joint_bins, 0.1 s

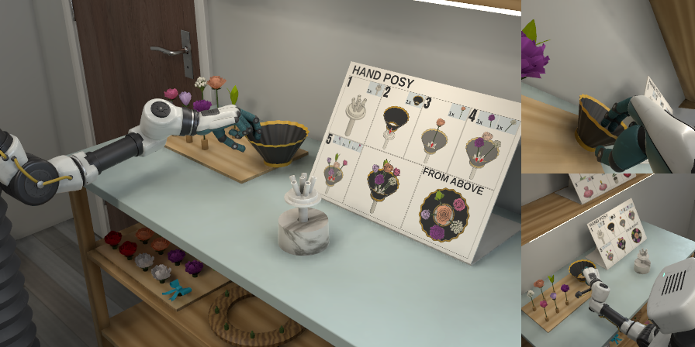R joints 22 5 74 -51 -35 58, 642 -354 74, 53 -33 -78, 67 -40 62, 30, tips 15 24 124, 24 69 125, 6 69 125, -10 40 66, -22 39 59. Torso joints 398. Base. Camera -350 -1436 702, 62 65 -44, 71 -70 -5

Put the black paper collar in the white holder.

128 128 127 128 128 129 79 128 128 128 128 128 128 128 128 128 128 128 128 128 128 128 128 128 128 128
